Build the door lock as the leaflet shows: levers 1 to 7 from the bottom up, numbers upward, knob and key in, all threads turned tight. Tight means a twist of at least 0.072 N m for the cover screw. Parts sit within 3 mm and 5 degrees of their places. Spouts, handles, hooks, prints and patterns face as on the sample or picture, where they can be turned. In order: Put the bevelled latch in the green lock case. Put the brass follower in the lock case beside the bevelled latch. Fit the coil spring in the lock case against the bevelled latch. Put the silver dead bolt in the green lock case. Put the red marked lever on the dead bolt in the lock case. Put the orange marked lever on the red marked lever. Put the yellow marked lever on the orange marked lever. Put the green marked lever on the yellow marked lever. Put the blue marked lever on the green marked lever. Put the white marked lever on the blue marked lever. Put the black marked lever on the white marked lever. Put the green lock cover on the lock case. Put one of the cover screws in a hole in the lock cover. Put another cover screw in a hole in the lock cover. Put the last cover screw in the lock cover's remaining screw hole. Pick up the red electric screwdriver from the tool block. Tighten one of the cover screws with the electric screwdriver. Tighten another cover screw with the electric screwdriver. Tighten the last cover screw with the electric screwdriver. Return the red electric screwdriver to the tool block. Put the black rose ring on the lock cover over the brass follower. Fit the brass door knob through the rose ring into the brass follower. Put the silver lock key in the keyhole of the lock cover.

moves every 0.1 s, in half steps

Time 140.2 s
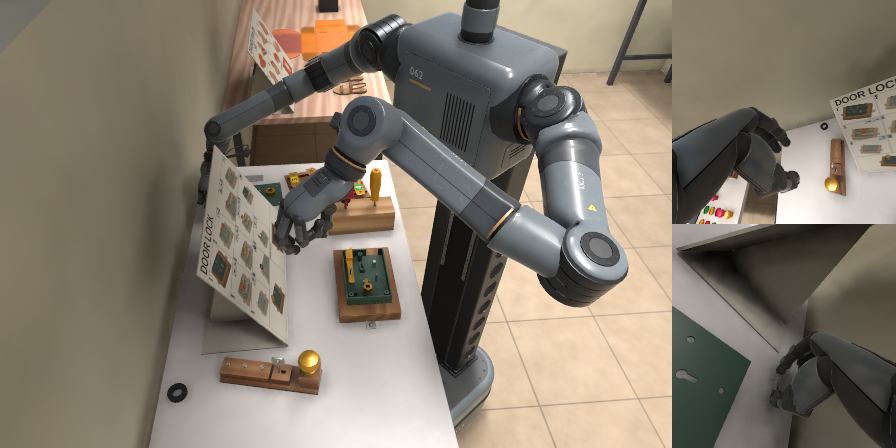C544 R411748528474596495501495400013t517526623i525566625m506544573r487540564e496660567 L492647393500600500587500549039t517481623i526426624m506425625r487460567e587629360

Rm500500497
Rt500504500m500500497r500501498
hold
R501484502
R506454505501498498500
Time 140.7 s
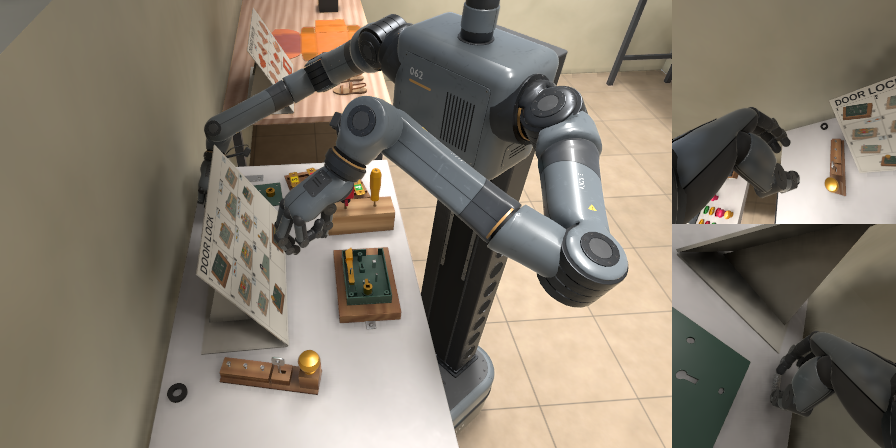C544 R411747528474596495501495400012t517526624i525566625m506544569r487541562e496660568 L492647393500600500587500549039t517481623i526426624m506425625r487460567e587629360

R518428513500494494500
R540412524501488489500
R557408531502484485500e522430554
R565404535503482482500
R569406530503480482500
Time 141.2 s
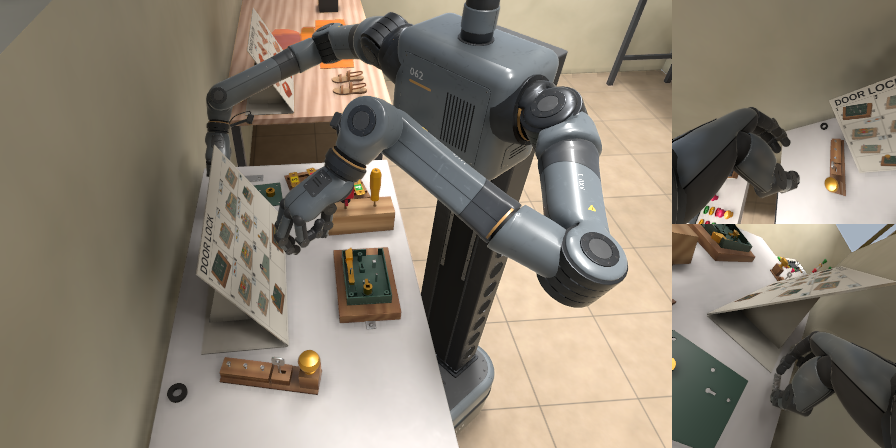C544 R423724535485599495512497401012t516526624i525566625m506544569r487541562e502643581 L492647393500600500587500549039t517481623i526426624m506425625r487460567e587629360

R571404523505478482500
R574406503505478482500
R576412476504478486500e527448521
R574422447505476490500e517454514
R567438424505478494500e504470505
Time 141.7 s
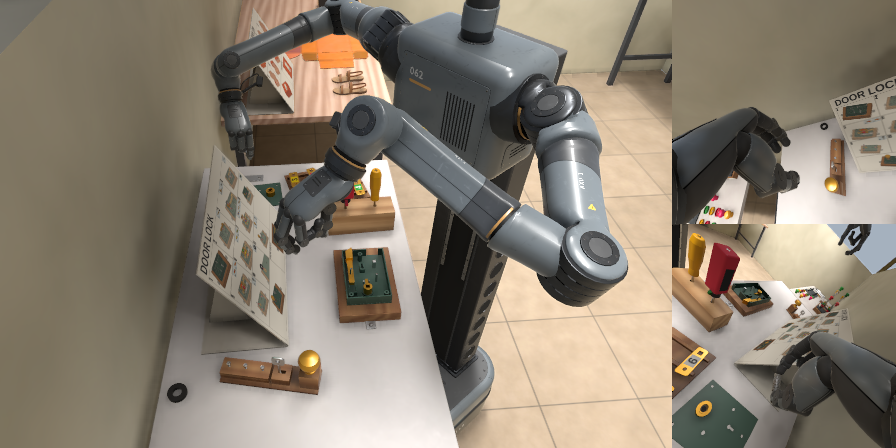C544 R441701533497600498530499405012t516526624i525566625m506544569r487541562e510628588 L492647393500600500587500549039t517481623i526426624m506425625r487460567e587629360

R557450404501480498500e489478499
R548460394501482498500e471476492
R538466389502486499500e453474482
R529470385500490500500e440472474 Le502500499
R522476383498492499500e426464461
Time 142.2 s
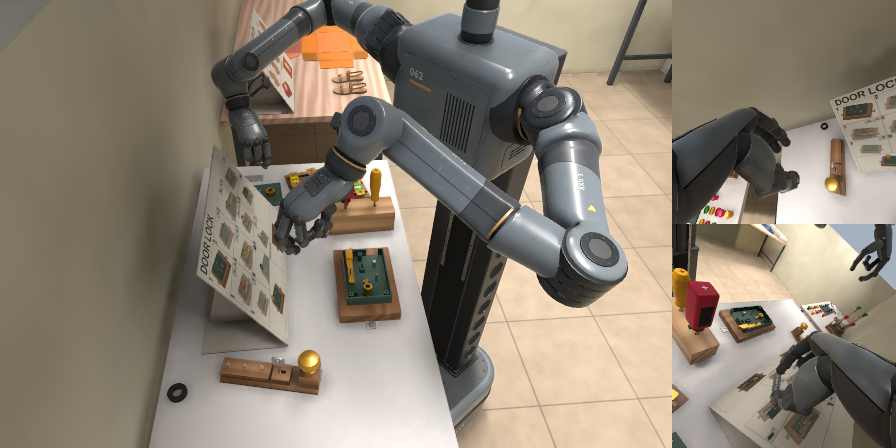C544 R455689506499600501545501411012t516526624i525566625m506544569r487541562e500620585 L492647393500600500587500549039t517481623i526426624m506425625r487460567e587629360

R514480385498494499500e418444447
R506486398e420422434
R500490429e446426443
R497492455e469470465
R498494463e480528489
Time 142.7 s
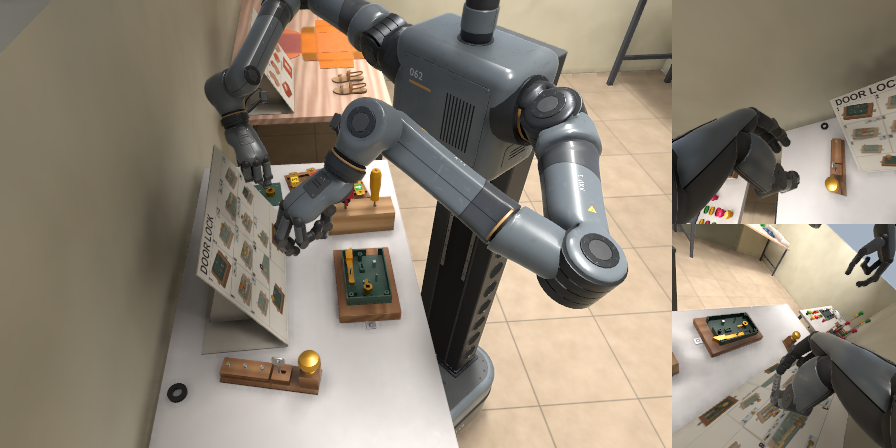C544 R458685479500600501549501413012t516526624i525566625m506544569r487541562e483605571 L492648393500600500587500549039t517481623i526426624m506425625r487460567e587629360

R500496465e482560497
R500498465
R499498463500498500500
R500498471
R500500487500500500500
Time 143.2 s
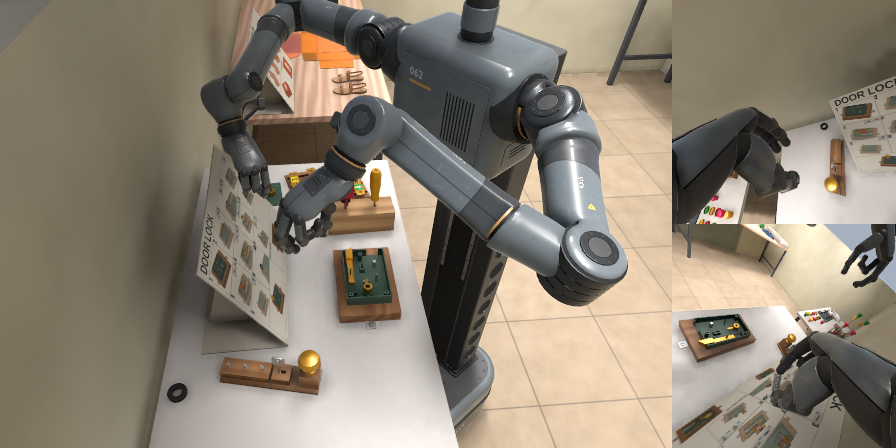C544 R458685470500600500549501413012t516526624i525566625m506544569r487541562e478618569 L492647393500600500587500549039t517481623i526426624m506425625r487460567e587629360

hold
hold
hold
hold
B499500499
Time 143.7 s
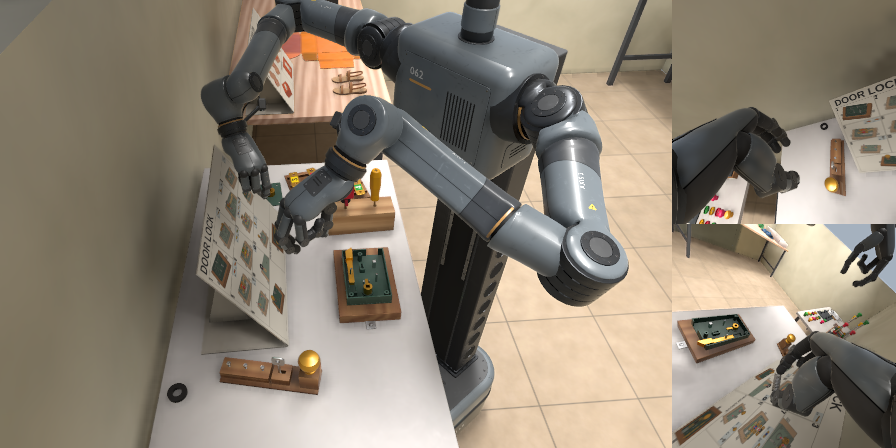C544 R458685470500600500549500413012t516526624i525566625m506544569r487541562e478618569 L492647394500600500587500549039t517481623i526426624m506425625r487460567e587629360

B496500491
B490500479
B483501464
L503496512 B477501452
R503496512t502504499 B472502442
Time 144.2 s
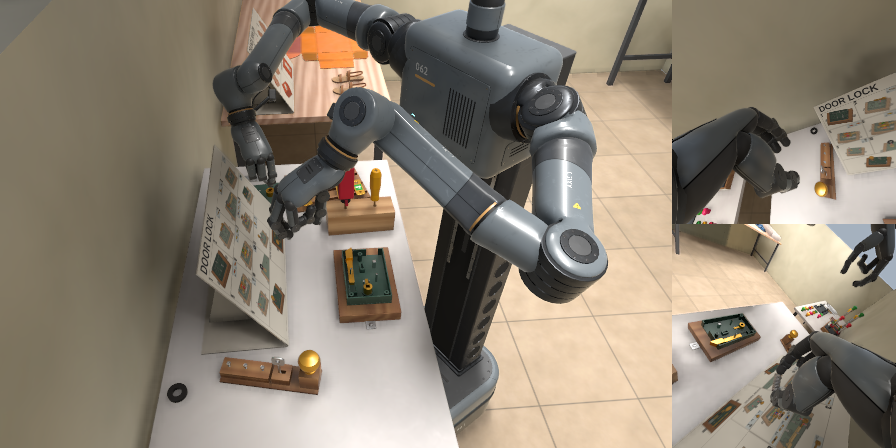C544 R461685482500600501542501409012t516526624i525566625m506544569r487541562e492618582 L489648402500600501591500542039t517481623i526426624m506425625r487460567e580629364

B468502435
L502498501 B466502431
R503500497 B464503427
B464503426
B463503427
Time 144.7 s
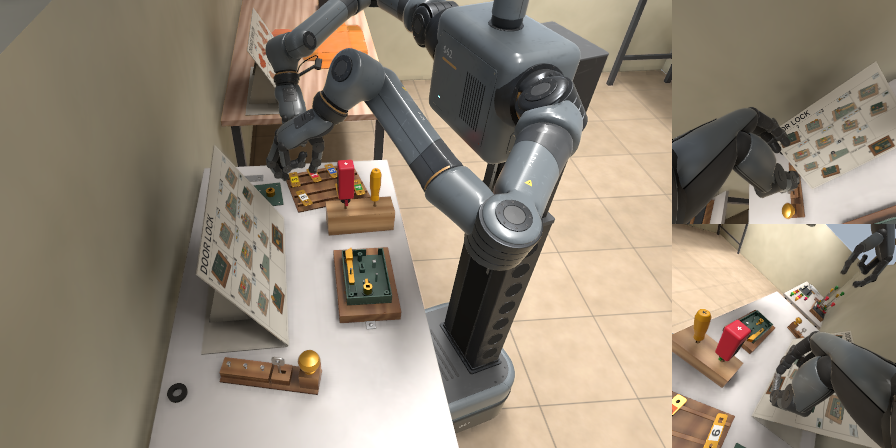C544 R483685528500600500514500401012t517526624i525567625m506544569r487541562e537618613 L486648444500600500599500514039t517481623i526426624m506425625r487460567e563629379

B465502433
B469502439
B473502445
B477501455
B483501468
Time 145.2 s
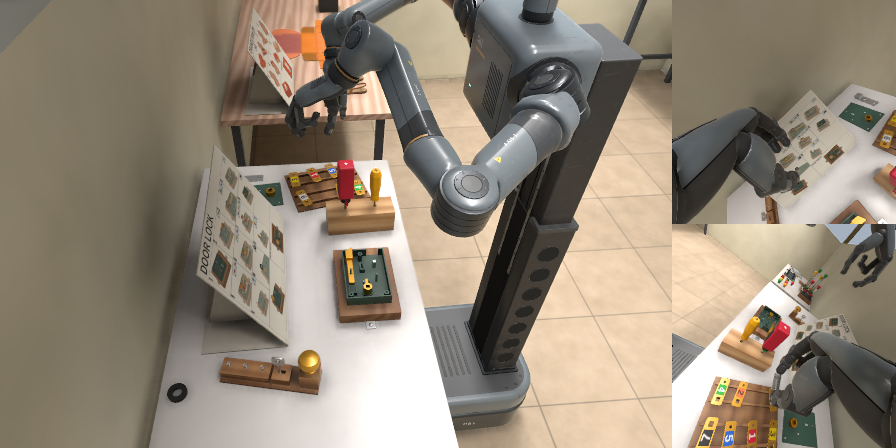C544 R509684559499600500491500400012t518526624i525567625m506544569r487541562e581618628 L494647476500600500600500491039t517481623i526426624m506425625r487460567e553629395

R494500495 L496502495 B489501479
B495501490
B491501507
R495502497 B479500526
R503498495 L505498494 B464499545
